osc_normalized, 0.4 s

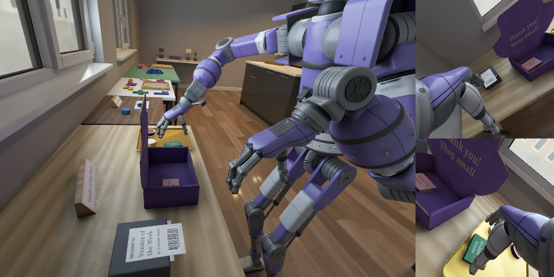R 473 -237 78, 0 0 -100, 97 25 0, 96, tips 15 -13 123, 21 106 124, 4 106 125, -13 107 122. L 338 290 221, 0 0 -100, -100 0 0, 96, tips 15 12 123, 21 -106 124, 4 -106 125, -13 -107 122. Camera 535 592 461, -23 -87 -43, -97 21 10

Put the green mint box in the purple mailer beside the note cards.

[-0.026, -0.047, -0.037, -0.006, -0.001, 0.016, -1.00, 0.000, 0.000, 0.000, 0.000, 0.000, 0.000, 0.000, 0.000, 0.000, 0.000, 0.000, 0.000, 0.000, 0.000, 0.000, 0.000, 0.000, 0.000, -1.00, 0.000, 0.000, 0.000, 0.000, 0.000, 0.000, 0.000, 0.000, 0.000, 0.000, 0.000, 0.000]
